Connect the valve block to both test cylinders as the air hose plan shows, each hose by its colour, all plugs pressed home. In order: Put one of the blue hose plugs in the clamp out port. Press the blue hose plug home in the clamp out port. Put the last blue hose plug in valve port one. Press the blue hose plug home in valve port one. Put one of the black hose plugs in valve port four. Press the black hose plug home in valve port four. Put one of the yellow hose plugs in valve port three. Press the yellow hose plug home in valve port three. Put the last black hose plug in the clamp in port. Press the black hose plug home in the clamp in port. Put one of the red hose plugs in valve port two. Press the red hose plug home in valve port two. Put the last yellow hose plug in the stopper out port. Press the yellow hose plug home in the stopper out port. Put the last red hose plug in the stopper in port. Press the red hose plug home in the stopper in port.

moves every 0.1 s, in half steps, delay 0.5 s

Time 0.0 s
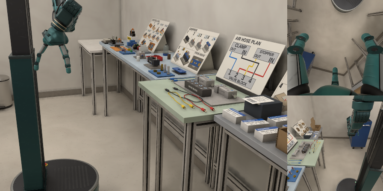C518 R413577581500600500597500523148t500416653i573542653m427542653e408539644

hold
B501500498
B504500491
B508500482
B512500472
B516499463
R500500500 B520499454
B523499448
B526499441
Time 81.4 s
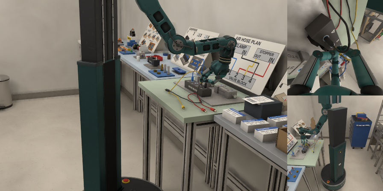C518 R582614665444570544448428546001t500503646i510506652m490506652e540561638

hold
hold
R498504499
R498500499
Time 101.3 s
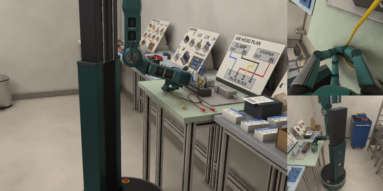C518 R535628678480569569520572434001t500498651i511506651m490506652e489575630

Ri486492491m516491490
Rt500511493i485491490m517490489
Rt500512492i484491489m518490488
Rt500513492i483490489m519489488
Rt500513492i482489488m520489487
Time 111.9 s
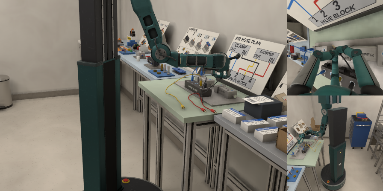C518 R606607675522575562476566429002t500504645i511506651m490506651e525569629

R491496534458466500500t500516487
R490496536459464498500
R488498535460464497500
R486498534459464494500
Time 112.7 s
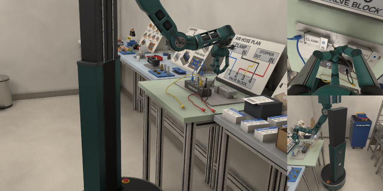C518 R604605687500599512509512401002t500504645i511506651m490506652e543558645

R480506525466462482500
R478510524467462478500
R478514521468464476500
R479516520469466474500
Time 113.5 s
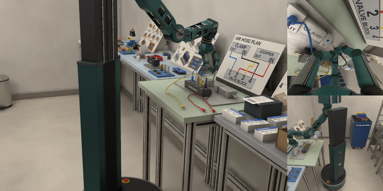C518 R597607698527589465554455429002t500504645i511506651m490506652e539553666

R499510502495498492500
hold
hold
hold
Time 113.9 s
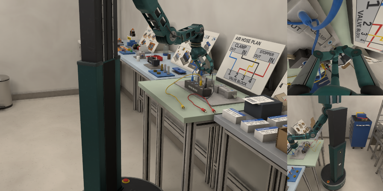C518 R594610701550575456556433451002t500504645i511506651m490506652e530556670

R500502496499500502500
R501504494498500503500
R503506495497500505500
R502506497
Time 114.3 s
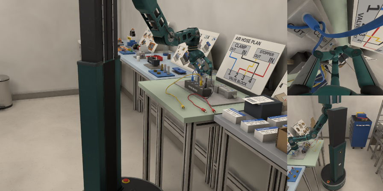C518 R594612702556569454553428456002t500504645i511506651m490506652e528557670

R501506498499500502500
R499506497
R500508500
R500510500
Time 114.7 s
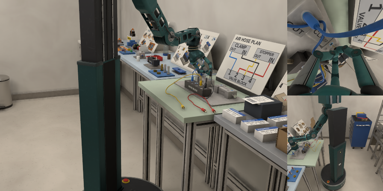C518 R594613701555570453554428457002t500504645i511506651m490506652e528556670

R500510500
R500508500
hold
hold
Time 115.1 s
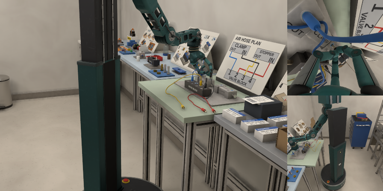C518 R594614700554570453555429457002t500504645i511506651m490506652e529556671

R500502500511500513500
R501502498520500524500
R503502499525500529500
R501504498525500529500
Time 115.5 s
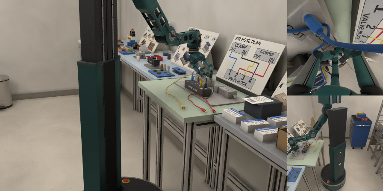C518 R594616700554570453555428457002t500504645i511506651m490506652e529555671

R500504500522500525500
R500506500516498519500
hold
R500508500504500505500
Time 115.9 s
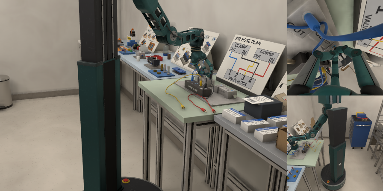C518 R594616700544581461563441450002t500504645i511506651m490506652e533555668

Rt500516487
hold
R504504498i465480468
Rt500515488i467481470m534480469
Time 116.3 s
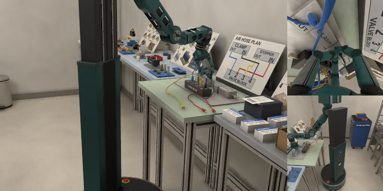C518 R594616701534590471570455444002t500504645i511506651m490506652e536554666

Rt500504496i477487483m523487482
Rt500488504i495497497m505497496
Rt500480507i504503501m496503501
hold
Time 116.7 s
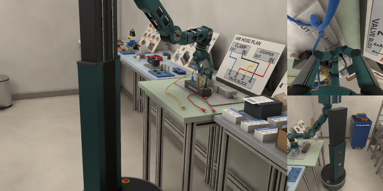C518 R594617701532590471571457444001t500504645i509505651m491505651e536554666

Ri504502501
Rm497502502
Rm497502501
R501496498504500505500
R505490496514500516500m499500500
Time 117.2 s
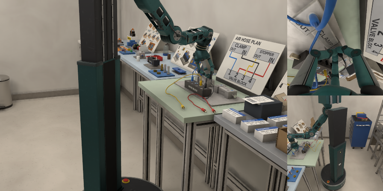C518 R594617701532590471571457444008t500488651i511507651m489507651e537554666

R511484493522500525500
R512482491525500529500
R512482491526500530500
R511482490526500530500m501499499
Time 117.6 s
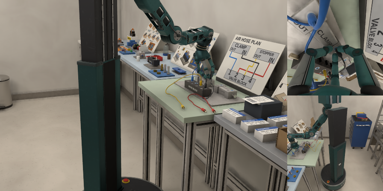C518 R594616701531591472571458443016t500484652i514508652m485509653e537554665

R510484492522500525500
hold
hold
R497500501500500500500
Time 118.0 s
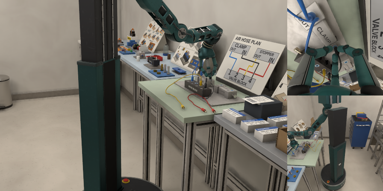C518 R596613700513599489577483438016t500484652i514508652m485509653e545549662

hold
Rt500503500i498499500m502499500
Rt500505500i496498500m503498500
hold
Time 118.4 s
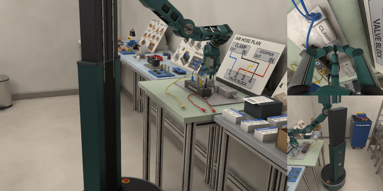C518 R597611699501600498578498437015t500484652i514508652m486508652e551545659

Rt500505500i496498500m504498500
Rt500505500i496498500m504498500
R500500500i496498500m501499500
Rt500505500i501500500m499501500
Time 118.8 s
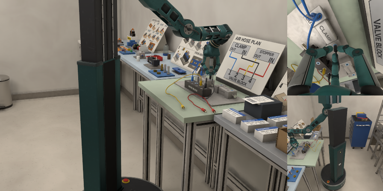C518 R597611699502600498578498437012t500486652i513507652m487508652e551545659

Rt500501499i498499499m502499499
Rt500506497i492495496m509495496
Ri491495496
hold
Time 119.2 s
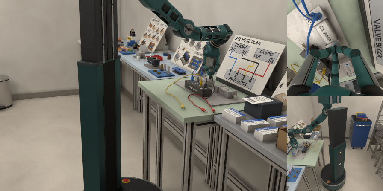C518 R597611699502600498578498437004t500492653i509505653m489506653e551545659

R500500500
R500502500
R500510500
R500518500
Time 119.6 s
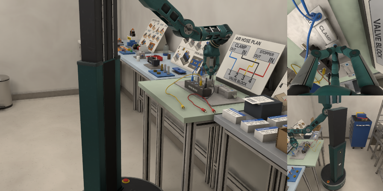C518 R597611699502600498578498437001t500493652i508505653m490506653e551545659

R498524499
R498528499
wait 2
R501508498
R501500498
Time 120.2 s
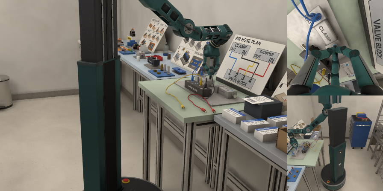C518 R597612699502600499578498437001t500494652i508505652m490506652e552545660

R500496500
R500494500
hold
hold
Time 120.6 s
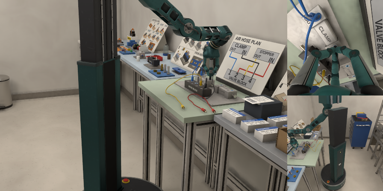C518 R597613699502600499578498437001t500494652i508505652m490506652e552544660

Rm508495496
hold
hold
hold
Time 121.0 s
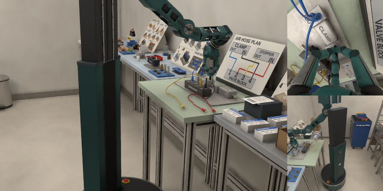C518 R597612699501600498578498437001t500494652i508504653m490506653e551545659

R500496500
hold
R500496500
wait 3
Rt500499499i498499497m504498497
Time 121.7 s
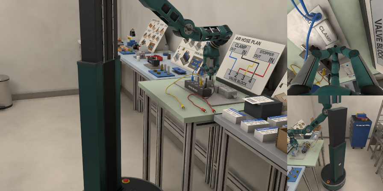C518 R597612699501600498578498437000t500494652i507504653m490506653e551545659

Rt500491500i505503499m497502499
R500496500t500486501i510506500m492504500
Ri510506501m492505500
Ri507504501m493504500
Rm497502500
Rt500499500
R501498498
R500490500
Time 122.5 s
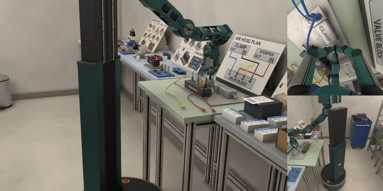C518 R597611699502600499578498437014t500484652i513507652m486508652e551545659

R500480500
R498466499
R502448501500502496500
R516426505495510478500m501500500
R527414505493512458500
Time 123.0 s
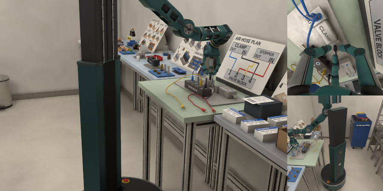C518 R597611699502600498578498437024t500480653i518510652m482510652e551545659

R543426484494496438500
R552448457493474428500
R552470431484456427500
R543484409472448434500
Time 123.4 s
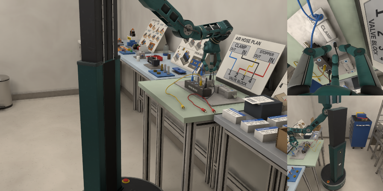C518 R597602699505600498577495436024t500480653i518510652m482511653e549548659

R527496395458444446500
R509504386447442456500
R489514379439442470500
R475522375432444482500
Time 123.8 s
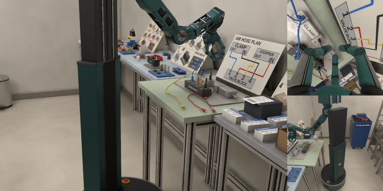C518 R608588694548588497571459443024t500480653i518510652m482510652e538558655

R462530374427448498500
R452536375423450507500
R444540380424454517500
R440542386423458526500
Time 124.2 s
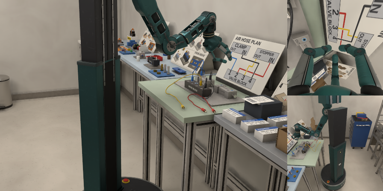C518 R613587672577563501563423491024t500480653i518510652m482510652e525568644

R440542395424460533500
R439544404425462539500
R440546414428464545500
R444546424430464549500
